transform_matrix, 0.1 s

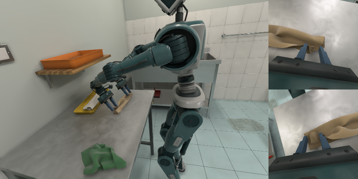R 413 -139 850, -55 12 -83, 20 98 1, 40. L 452 84 848, -56 9 -83, 17 99 0, 40. Base. Camera 66 767 1330, 28 -86 -42, -96 -26 -10
right matrix: -0.813 0.197 -0.548 0.413 0.157 0.980 0.119 -0.139 0.560 0.011 -0.828 0.850; gripper: 0.040
left matrix: -0.814 0.168 -0.556 0.452 0.139 0.986 0.094 0.084 0.564 0.000 -0.826 0.848; gripper: 0.040
base: 0.000 0.000 0.000

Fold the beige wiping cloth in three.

right matrix: -0.852 0.204 -0.482 0.412 0.171 0.979 0.111 -0.142 0.495 0.012 -0.869 0.869
left matrix: -0.855 0.168 -0.491 0.453 0.144 0.986 0.086 0.089 0.499 0.003 -0.867 0.867
